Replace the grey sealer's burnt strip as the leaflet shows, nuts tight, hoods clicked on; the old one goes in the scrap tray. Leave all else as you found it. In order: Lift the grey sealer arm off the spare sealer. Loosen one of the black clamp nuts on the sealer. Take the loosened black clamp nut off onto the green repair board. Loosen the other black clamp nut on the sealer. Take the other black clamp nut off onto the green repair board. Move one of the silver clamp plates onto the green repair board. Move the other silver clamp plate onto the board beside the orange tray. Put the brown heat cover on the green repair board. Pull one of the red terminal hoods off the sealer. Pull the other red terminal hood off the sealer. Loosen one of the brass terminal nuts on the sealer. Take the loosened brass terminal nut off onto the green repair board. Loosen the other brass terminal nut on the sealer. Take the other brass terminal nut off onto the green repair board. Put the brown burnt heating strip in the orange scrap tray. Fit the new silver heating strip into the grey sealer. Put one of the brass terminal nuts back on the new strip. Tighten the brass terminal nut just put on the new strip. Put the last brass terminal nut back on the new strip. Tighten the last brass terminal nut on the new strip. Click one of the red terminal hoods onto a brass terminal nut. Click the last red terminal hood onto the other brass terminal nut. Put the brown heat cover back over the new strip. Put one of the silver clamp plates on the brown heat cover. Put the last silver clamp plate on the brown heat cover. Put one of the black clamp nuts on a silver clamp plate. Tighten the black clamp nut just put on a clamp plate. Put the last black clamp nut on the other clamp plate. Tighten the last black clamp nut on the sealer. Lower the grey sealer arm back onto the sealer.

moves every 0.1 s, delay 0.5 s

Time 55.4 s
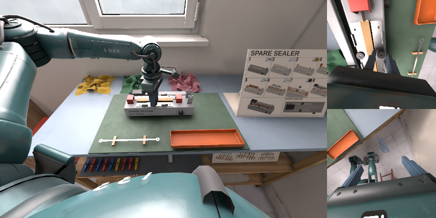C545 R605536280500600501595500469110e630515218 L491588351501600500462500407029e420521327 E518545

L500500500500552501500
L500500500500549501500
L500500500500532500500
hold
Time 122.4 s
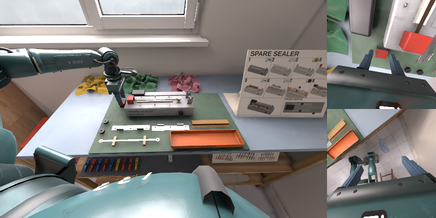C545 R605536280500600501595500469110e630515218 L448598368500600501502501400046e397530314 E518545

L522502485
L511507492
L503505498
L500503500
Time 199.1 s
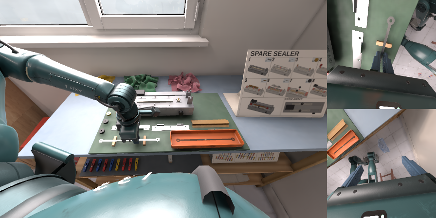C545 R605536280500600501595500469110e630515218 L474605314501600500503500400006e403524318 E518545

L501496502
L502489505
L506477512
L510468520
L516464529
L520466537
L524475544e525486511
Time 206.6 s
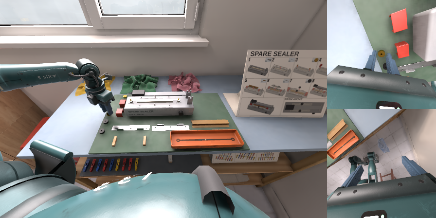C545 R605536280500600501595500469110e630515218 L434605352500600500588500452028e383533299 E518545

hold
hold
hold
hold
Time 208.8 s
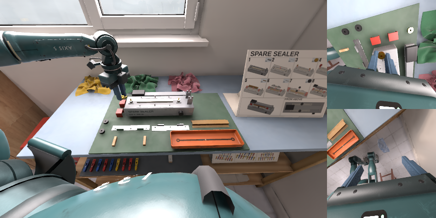C545 R605536280500600501595500469110e630515218 L456584356499600500533501594020e396521312 E518545

hold
hold
hold
hold
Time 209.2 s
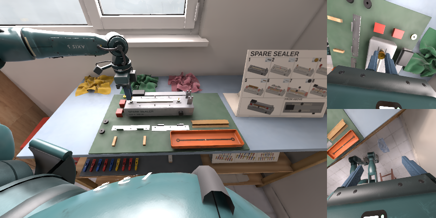C545 R605536280500600501595500469110e630515218 L463586358499600499493501600020e401520316 E518545

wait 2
L499502501501500500500
L499503501
L499504500
L500504500
L500505500
L500504501
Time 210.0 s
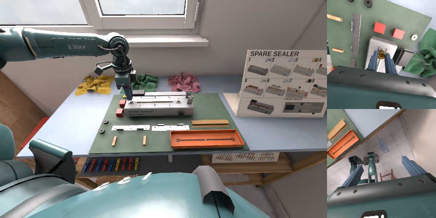C545 R605536280500600501595500469110e630515218 L463586358499600499493501600020e401520316 E518545

L500504500
hold
L500500500
hold
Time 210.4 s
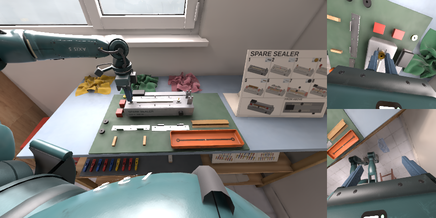C545 R605536280500600501595500469110e630515218 L462588358499600500493500600020e401521316 E518545

hold
hold
hold
hold
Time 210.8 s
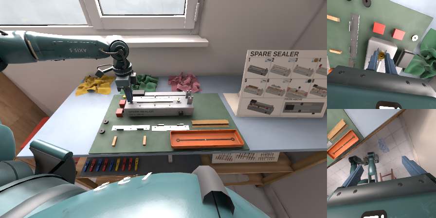C545 R605536280500600501595500469110e630515218 L462588358499600500493500600020e401521316 E518545

L500500500500523500500
L500500500500546500500
L500500500499556500500
L500500500499557500500e501501501
L500500500500556500500
L500500500500557501500
L500500500500556501500
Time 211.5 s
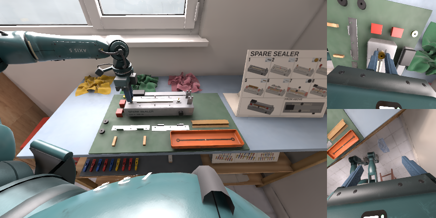C545 R605536280500600501595500469110e630515218 L463588358500600500515500599020e401521316 E518545

L500501500500557501500
L500501499499557500500e500500500
L499501499499558501500
L499501499500557501500
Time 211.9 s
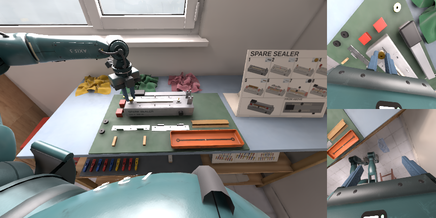C545 R605536280500600501595500469110e630515218 L463588358500600500583500556020e401522316 E518545

L499501500500556501500
L499501500499557501500
L499501500499558501500e500500500
L499501500500557500500
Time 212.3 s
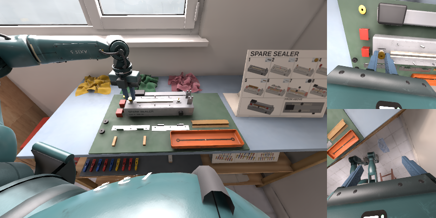C545 R605536280500600501595500469110e630515218 L463588358500600500597500477020e401524316 E518545

L498501500500556500500
L498501500500556501500
L498501500500556501500e500500500
L498501501500557501500
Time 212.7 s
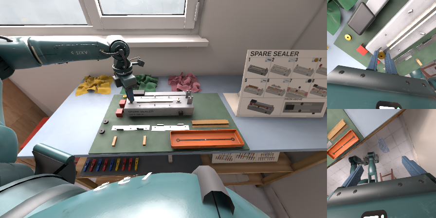C545 R605536280500600501595500469110e630515218 L463588358499600500548501412020e400525317 E518545

L498501501499557501500
L499501501499557501500
L499501501500556501500
L499501501500557501500e500500500
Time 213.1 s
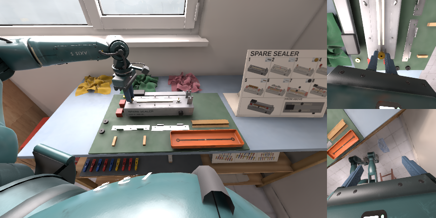C545 R605536280500600501595500469110e630515218 L463588358500600501468500405020e400526317 E518545

L499501501500557501500
L499501501500557501500
L499501501500552500500
L499501501500533500500
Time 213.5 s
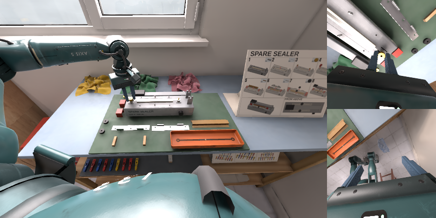C545 R605536280500600501595500469110e630515218 L463588358500600500408500460020e400527317 E518545

L500501501500513500500e502497501
hold
hold
L500501501500499500510
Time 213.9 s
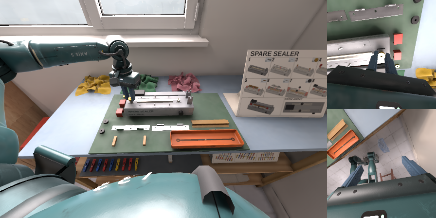C545 R605536280500600501595500469110e630515218 L463588358500600500409500541020e400528317 E518545

L500501501500499500507
hold
hold
L500500500501496500500
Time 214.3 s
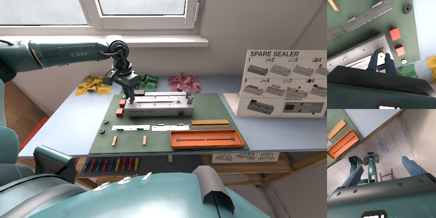C545 R605536280500600501595500469110e630515218 L463588358500600500419500559020e400528317 E518545

L500500500501479500500
L500500500500459500500
L500500500500449500500
L500500500500447500500e501496500
